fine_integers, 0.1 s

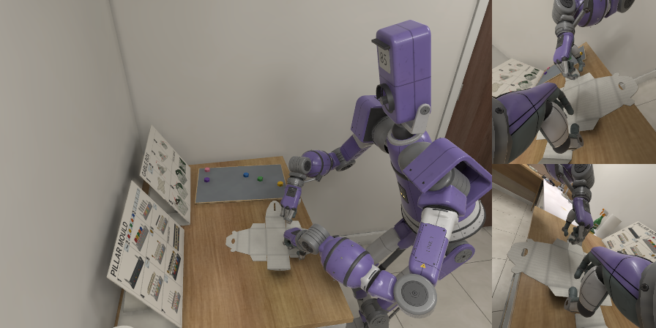R 406 -109 34, 7 9 -99, 53 84 12, 10, tips 18 29 106, 17 65 108, 6 44 74, -10 41 66. L 430 48 32, 4 -11 -99, -24 96 -11, 11, tips 17 -28 106, 18 -65 107, 6 -44 74, -10 -40 66. Base. Camera 690 869 948, -10 -84 -54, -99 13 -3
40574,-10933,3422,8600,29741,1716,1015,1772,2904,10609,1747,6471,10795,631,4367,7402,-1001,4074,6576,42961,4805,3243,-3852,30896,-1731,1088,1700,-2838,10646,1761,-6467,10749,639,-4386,7390,-999,-4035,6611,0,0,0

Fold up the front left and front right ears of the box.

40221,-11588,3331,6264,30467,1560,987,1774,2964,10634,1714,6479,10796,628,4367,7393,-999,4074,6585,42839,5581,3251,-1318,31278,-1507,1100,1690,-2828,10647,1756,-6478,10754,633,-4399,7434,-999,-4027,6549,-18,12,0
